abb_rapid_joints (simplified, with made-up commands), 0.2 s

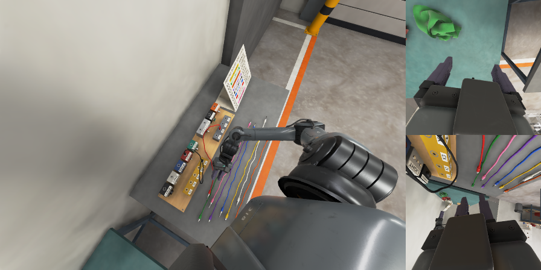R joints -5 48 -38 106 -62 -5 150, 189 -136 160, -23 68 -70, -75 -58 -32, 28. L joints -2 3 67 102 13 -104 -79, 166 627 223, 0 0 -100, 0 -100 0, 94. Torso joints 728. Base. Head -45 68. Camera 200 -40 976, 26 -26 -93, -71 -71 0
T_ROB_R: MoveAbsJ [-4.8,48.4,-38.1,105.9,-62.3,-5.5,150.3], v10, fine, tool0;
T_ROB_R: g_MoveTo 27.7;
T_ROB_L: MoveAbsJ [-2.2,3.1,66.9,102.0,12.9,-104.3,-79.4], v10, fine, tool0;
T_ROB_L: g_MoveTo 94.0;
Set_torso [728.2];
Set_base [0.0,0.0,0.0];
Set_head [-45.0,68.4];

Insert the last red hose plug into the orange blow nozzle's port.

T_ROB_R: MoveAbsJ [-3.2,42.8,-40.1,98.7,-64.5,-4.1,154.8], v200, fine, tool0;
T_ROB_L: MoveAbsJ [-2.1,3.1,66.9,101.9,12.9,-104.3,-79.5], v10, fine, tool0;
Set_base [-0.1,0.0,0.0];
